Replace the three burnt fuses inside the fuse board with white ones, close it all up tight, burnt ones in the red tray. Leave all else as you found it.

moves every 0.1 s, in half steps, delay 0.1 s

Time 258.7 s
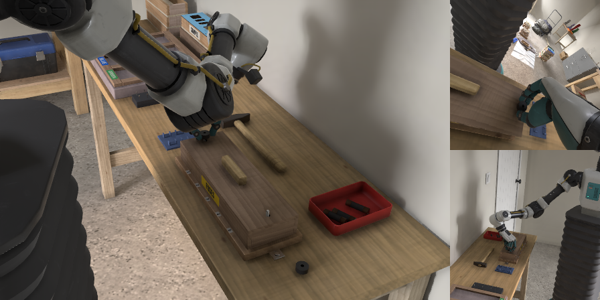C534 R494658501501600500403501474018t515530625i524563626m507563625r490541560l478541554e492601437

R498504498t501507498
R498502498t501506499i499495499m500499500
Rt501509498i499494499
R498500498500502500500t501512497i499493498m499498499r500501499
R498500498500528500500r500501498l500501499
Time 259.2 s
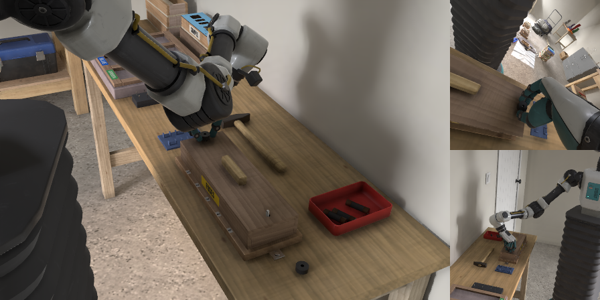C534 R494659501501600500403501477017t515530624i524562626m506562624r490542558l478541552e492601437

R498500498500572500500t501510497i499494498
R498500498500600500500m500499500
R498500498502606500500t502509498
R496500498502602502500t503512497i498492498m500498500
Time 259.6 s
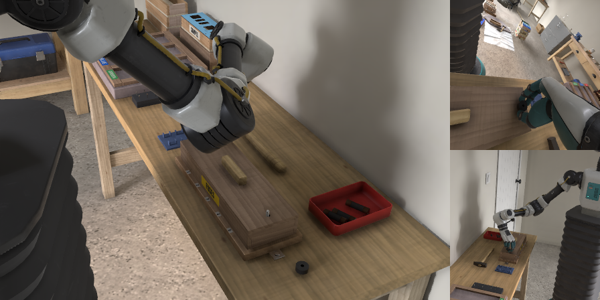C534 R494659501501600499406502535017t514531624i525562625m506562624r490543557l478542551e503603419

R496500498502596502500t503514496m500496499
R496500500502588502500t503513497m500497499l501500499
R494498500502562502500t503511497i499493498m500498499
R494498500502528500500t503509498i499494498m500499500
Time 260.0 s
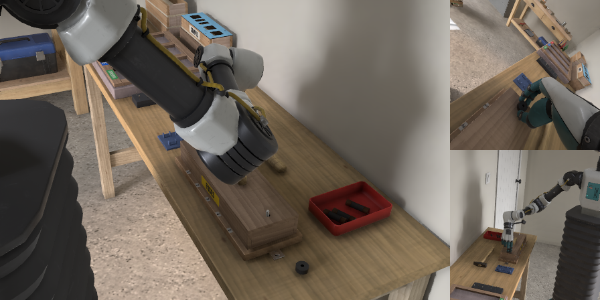C534 R494658501500600499443500582017t514530624i524562626m506562624r490543556l478542551e507603403

Rt504508498i499495498m501500500
R496500500500502500500t504507499i499496499m500501501l500500501
Rm500501500r500500501l500499502
R494498500
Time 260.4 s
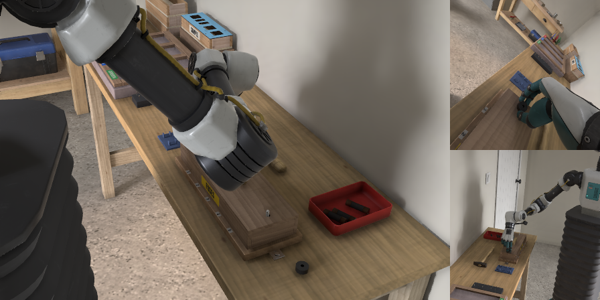C534 R494659501500600500445500584018t514529625i524562626m506563625r490543557l478541552e507604403

R479498489t501503499i500498499l501500500
R460496472t500499500i500501500r500500499l500501499
R464496464t501498500i500504500m500501500
R492494466t500494500i500506500m500503500
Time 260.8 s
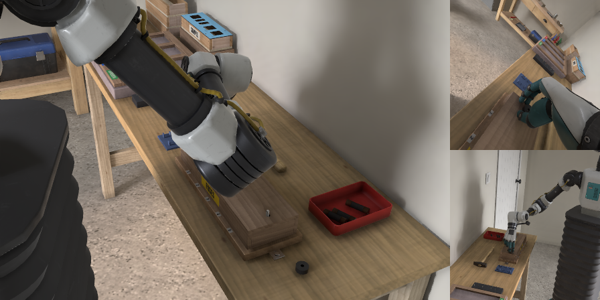C534 R489658496500600500445500584021t515528625i524564625m506564625r490543557l478542551e506604398

R525496485i500507500m500505500r500499502l501498502
R546498506r500497504l500499503
R553498527m500502500r500498506l501498505
R558500545r500500504
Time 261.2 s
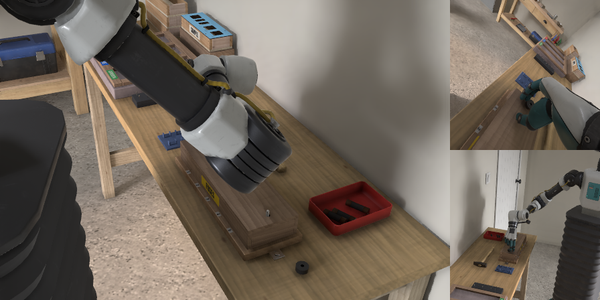C534 R496658498499600500445499583036t515524624i526574626m507577627r490540562l478540555e512599399

R531502550m498488497r500499503l500500502
R497502550i497492499r500500502l500500502
R460496532i499495499m500499500r500500502
R442494503i500499500r500500502l501499502
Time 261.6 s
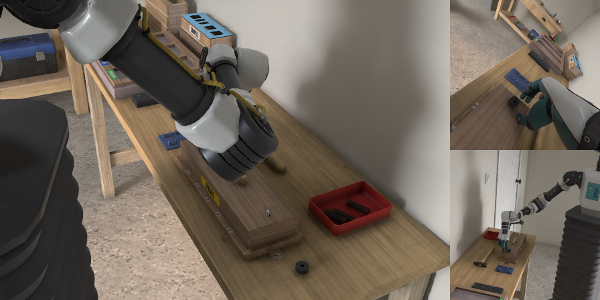C534 R495658506500600499445500584030t514524624i524569625m506569625r490540564l478539558e505604408

R441496475r500500502l501500502
R446496457t505503500
R467496448t512508500
R505496448t509510499
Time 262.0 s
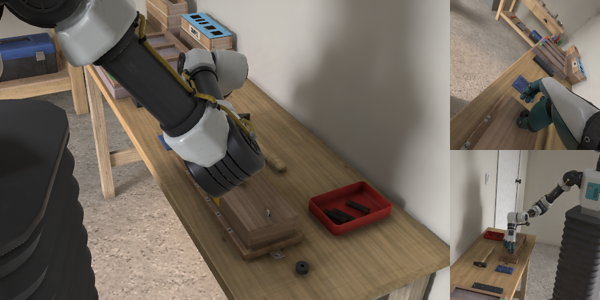C534 R487658499500600500445500584031t514523625i524569625m506569625r490540566l479539560e503607400

R538500468t502502500
R554500497t499500500
R553498525t498499500
R554500543
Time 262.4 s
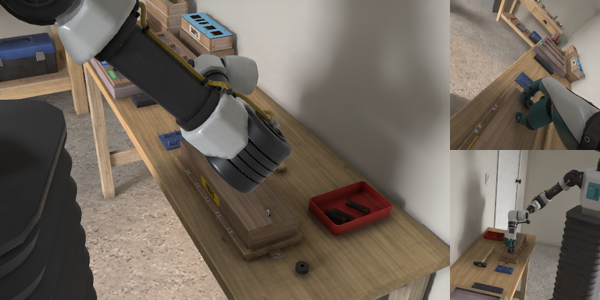C534 R495658497499600500445499583035t516525624i525571626m508580627r490540566l479539560e511599399

R529502549m498487497
R497500550i497492499m499495499
R460496532m500499500
R442494503i500499500m500501500
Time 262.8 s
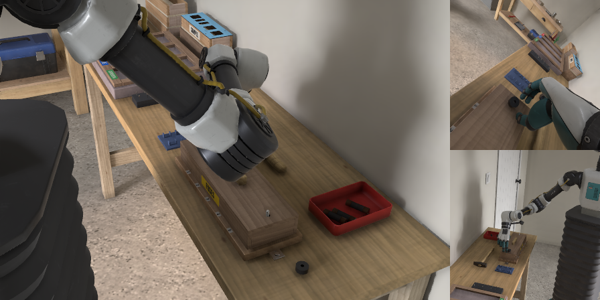C534 R496659506499600499445500584029t515525624i523569625m506568625r490540566l479539560e505604408

R441496473
R446498457i500501500m500501500
R467496448t513507501
R503496448t509510500
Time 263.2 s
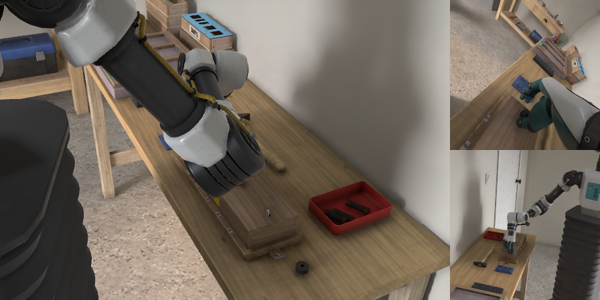C534 R487658499500600500445500584031t514523624i524569625m506569625r490540566l479539560e503607400

R536498468t502502500
R554500499t499500500
R555500525t498499500
R554500541t498499500
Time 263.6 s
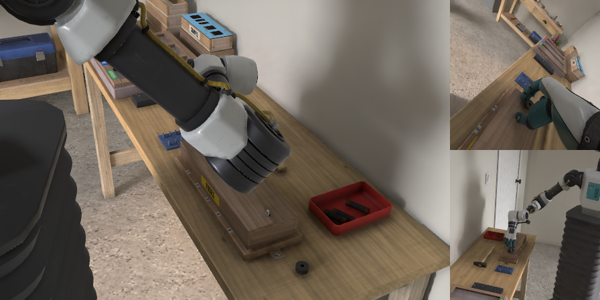C534 R496658498499600500445499583036t516525625i525575626m507576627r490540566l479539560e511599399

R531502548m498488498
R495500550i498491499
R460498532m500499500
R442494501i500499500m500501500
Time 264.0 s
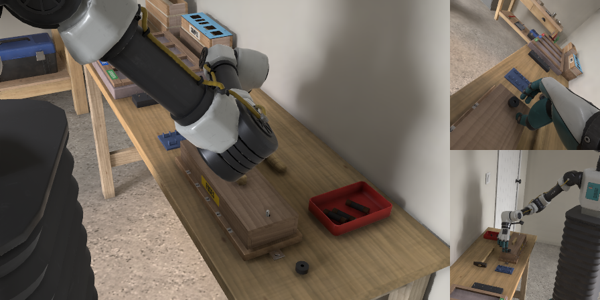C534 R495659506500600499445500584029t514524625i523568625m506568625r490540566l479539560e505605408

R441496475
R446496459t505503500m500501500
R466496458t512508500
R501496472t509510499
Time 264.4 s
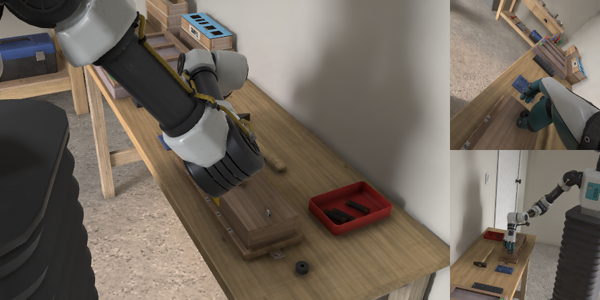C534 R487658499500600500445500584031t514523625i524569625m506569625r490540566l479539560e502607401

R528498495t502502500
R539500514t499500500
R531500518t498499500
Rt498499500
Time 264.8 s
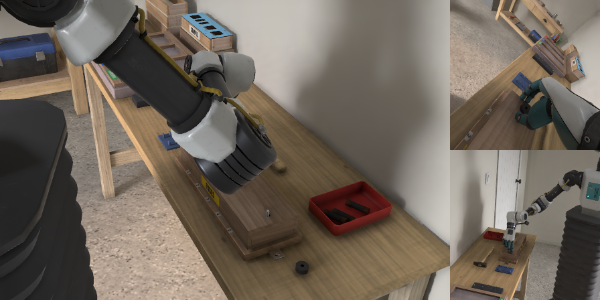C534 R494659500500600500446500584029t516525624i524569625m506569625r490540566l479539560e507603402

hold
hold
hold
hold
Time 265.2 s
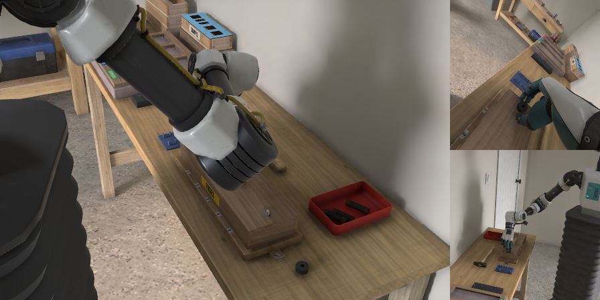C534 R494659500500600500445500584030t515524624i524569625m506569625r490540566l479539560e507603402

R498500500
hold
hold
hold
R475496485
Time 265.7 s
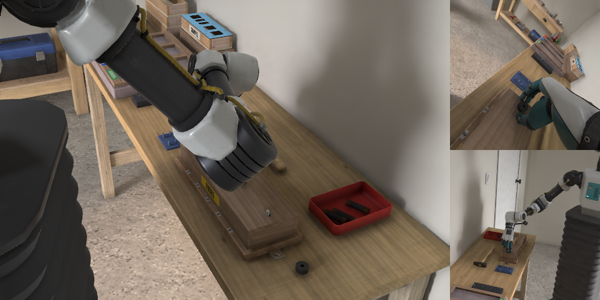C534 R494659501500600500445500584030t515524624i524569625m506569625r490540566l479539560e507604402

R456494470
R472496465
R503496474
R534498492
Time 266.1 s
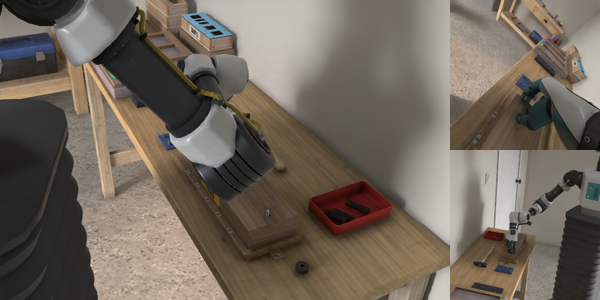C534 R489659495500600500446500584030t515524624i524569625m506569625r490540566l479539560e508603396

R549498513
R554498533
R550502545m498491498
R523502551m499489498
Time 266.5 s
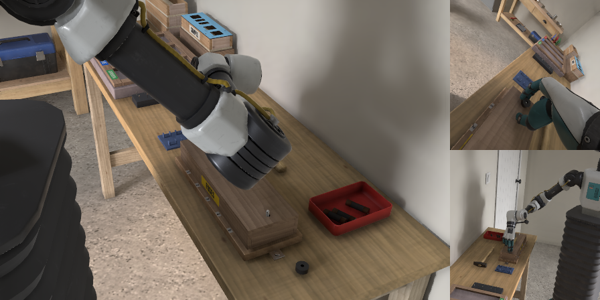C534 R497658499499600500445499583035t515524624i526575626m506574626r490540566l479539560e511600402

R484500547i498492499m500497500
R453496524i499498500m500501500
R440494493m500502500
R442496469i500501500
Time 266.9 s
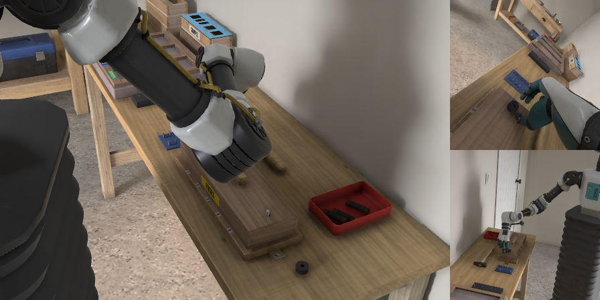C534 R493659505501600500445501584033t508521624i523569626m506569625r490540566l479539560e503606407

R450498455t508504500
R477496447t513510500
R515496451t506507499
R545498476t501502500
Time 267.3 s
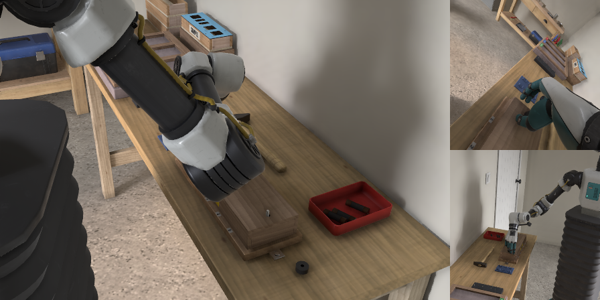C534 R489659495500600500445500584030t517525624i523569625m506570625r490540566l479539560e507604397

R556500505t498500500
R554500531t498499500
R548500546m498490498
R519502551m499488497
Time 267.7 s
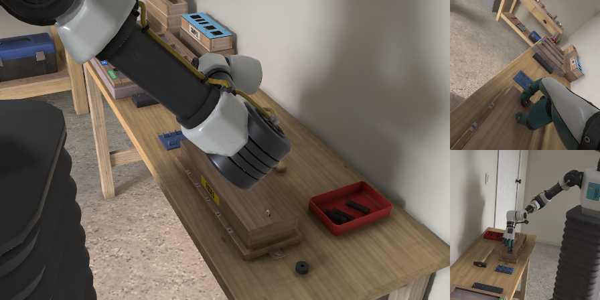C534 R498659500500600500445500584034t515525624i525576626m506571625r490540566l479539560e510600402

R482500547i498492499m500497499
R453496522m500501500
R440494493i500499500m500502501
R442496469i501501500
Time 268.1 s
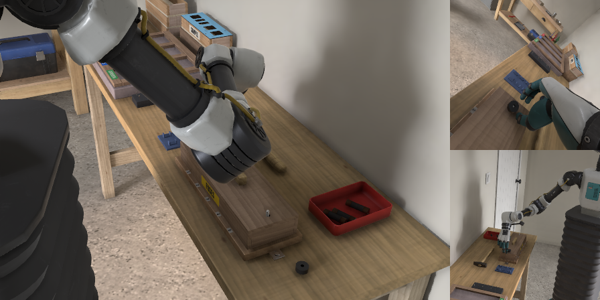C534 R493659505501600500445501584033t508521624i523568625m506569625r490540566l479539560e503606407

R450498455t508504500
R477496447t513510500i500501500
R515498451t506507500
R545498478t501502500
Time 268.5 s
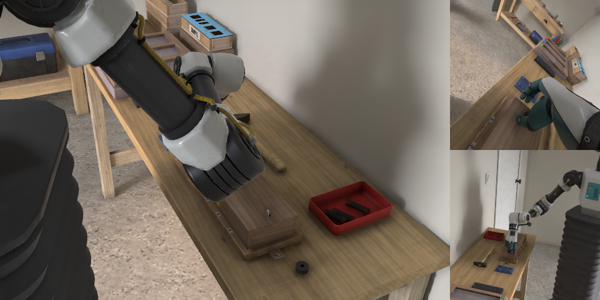C534 R489659495500600500445500584029t517525624i524569625m506569625r490540566l479539560e507604397

R556500507t498500500
R554500531t498499500
R548502544m498490498
R519500549i499495499m499489497
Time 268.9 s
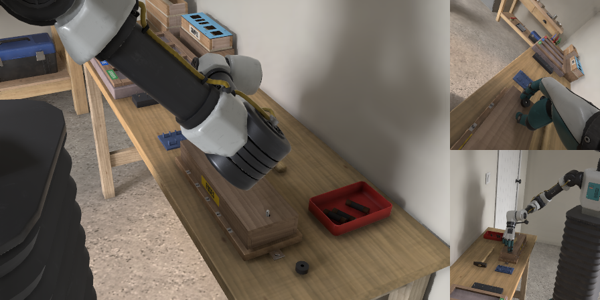C534 R498659500500600500445500584034t515525624i525576626m506571626r490540566l479539560e510600402

R482498547i498492499m500497499
R453496522m500501500
R440496495i500499500m500502501
R442496469i500501500
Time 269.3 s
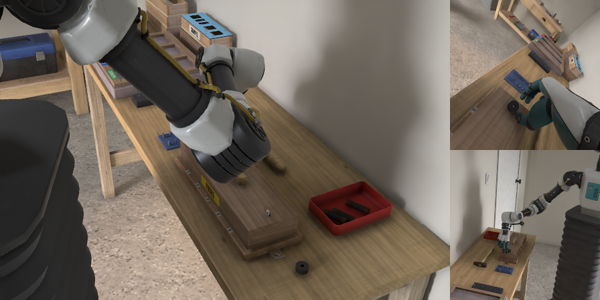C534 R494659506500600500445500584031t512523624i523568625m506568625r490540566l479539560e502606407

R450496457
R476496463t513510500i500501500
R509498478
R532498500t501502500
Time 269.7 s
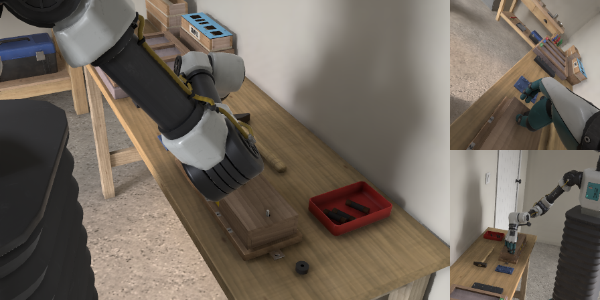C534 R488659499500600500445500584030t516524624i523569625m506569625r490540566l479539560e504606400

R539498516t499500500
R525498517t498499500
hold
hold
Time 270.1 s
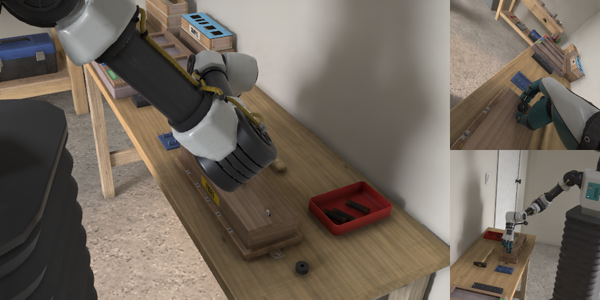C534 R494659501500600500446500584030t515525624i523569625m506569625r490540566l479539560e506604402

R496496498
R494496496
R477498485
R460500472
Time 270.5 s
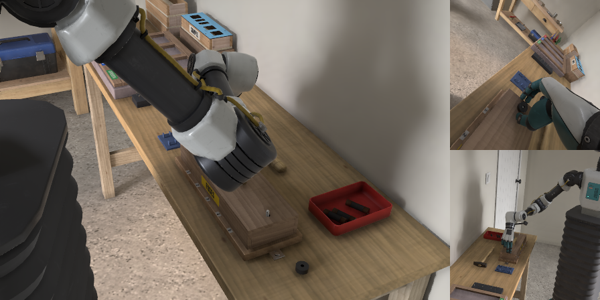C534 R493659500500600500445500584030t515524624i523569625m506569625r490540566l479539560e506604401

R474500467
R503498472
R532496492
R549498511
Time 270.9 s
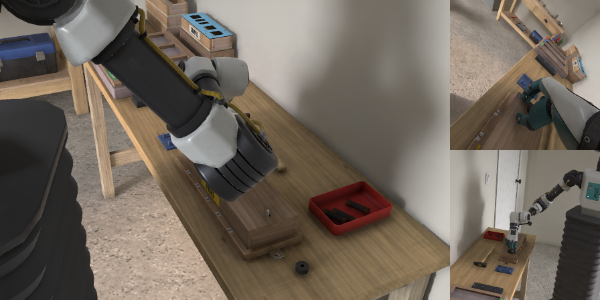C534 R490659494500600500445500584030t515524624i523569625m506569625r490540566l479539560e509602396

R554498533
R550500545m498491498
R521500551m498489497
R482500547i498491499m500497499
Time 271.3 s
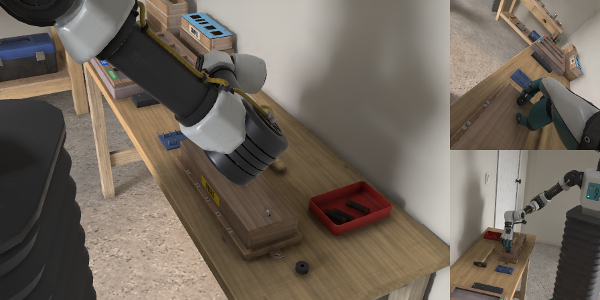C534 R500659503500600499445500584031t515524624i524571625m506569625r490540566l479539560e508602405

R451496523i500497500
R440494493i500499500m500501501
R444496469i500501500
R452498454t508505500i500501500m500501500
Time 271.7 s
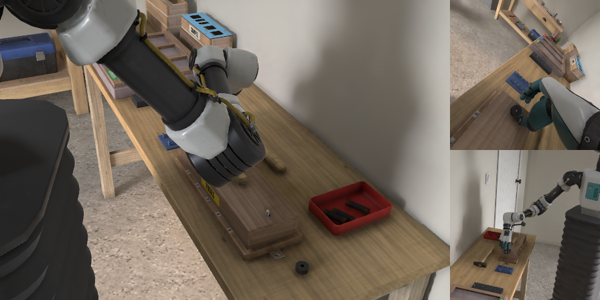C534 R491659503501600499445501584038t505516624i523568625m506569625r490540566l479539560e502607405

R477496449t513510500
R515496451t505506500
R543498476t500501500
R554500507
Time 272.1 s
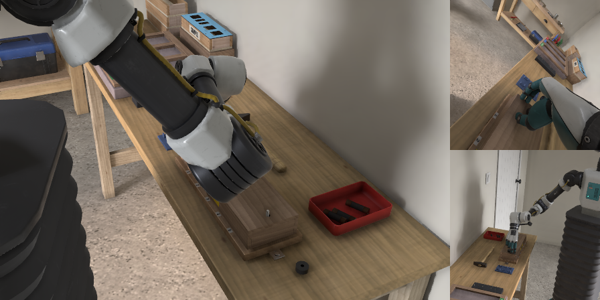C534 R490659494500600500445500584029t517525624i523569625m506569625r490540566l479539560e509602396

R554500533
R550500545m498491498
R523500551m498488498
R487500549i498492499m499497500
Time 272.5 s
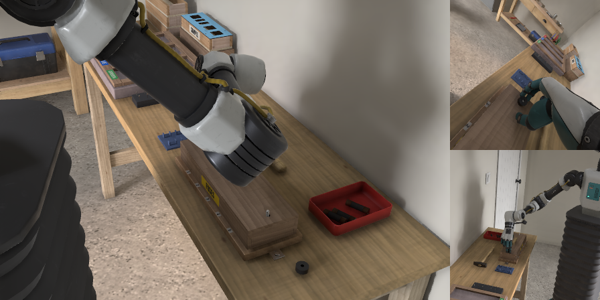C534 R499659501500600500445500584032t516525624i525574626m506570625r490540566l479539560e508602405

R453496524
R438494495i500499500m500502500
R440496469i500501500
R450496457
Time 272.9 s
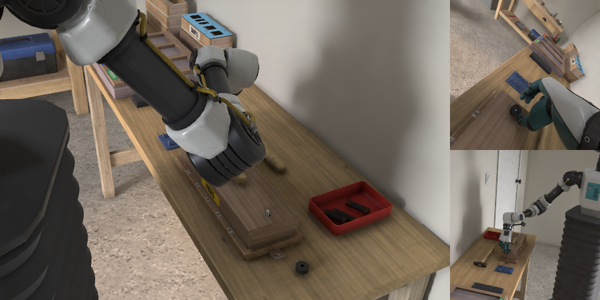C534 R492659505501600500445501584035t505518624i524568625m506569625r490540566l479539560e502607405

R474496461t514510500
R509496478
R532498500t501502500
R539498518t498499500
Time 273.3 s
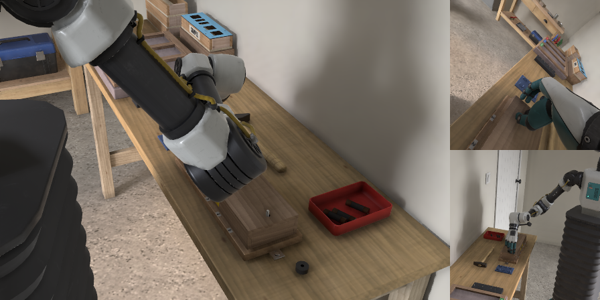C534 R489659498500600500445500584029t517525624i524569625m506570625r490540566l479539560e505605400

R525496517
hold
R498496498
hold
